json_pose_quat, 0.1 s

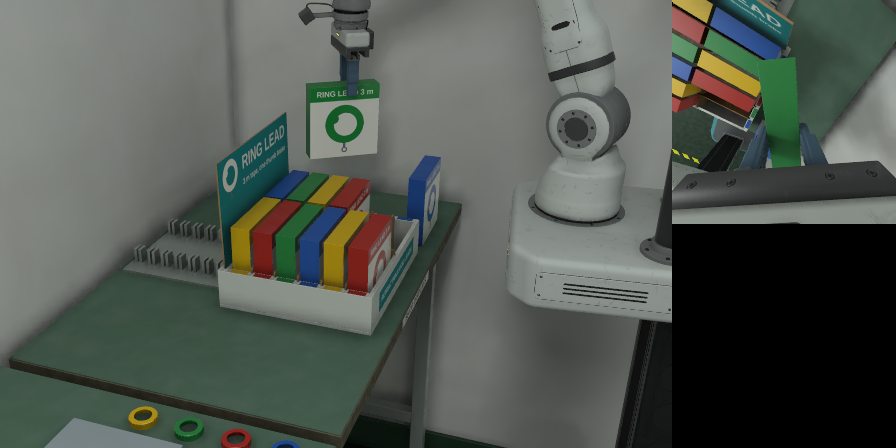R 511 -186 319, 1 -2 -100, 47 -88 2, 35. Base. Camera 191 1380 772, 19 -88 -43, -98 -22 1
{"arm": {"position": [0.511, -0.186, 0.319], "rotation": [0.010, 0.970, 0.245, 0.005], "gripper": 0.035}, "base": [0.000, 0.000, 0.000]}

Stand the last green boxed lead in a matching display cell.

{"arm": {"position": [0.469, -0.139, 0.340], "rotation": [0.013, 0.903, 0.429, 0.007], "gripper": 0.031}}
